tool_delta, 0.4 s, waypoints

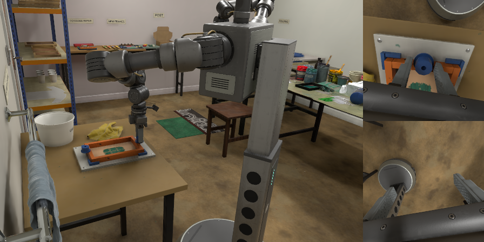R 232 302 1771, 0 100 0, 49 0 87, 110. L -169 586 1225, 0 100 0, 36 0 -93, 42. Base. Camera 643, 2 37 93, 100 -4 0

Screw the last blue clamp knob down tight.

R500500500 L500501500500500389500 B500500500
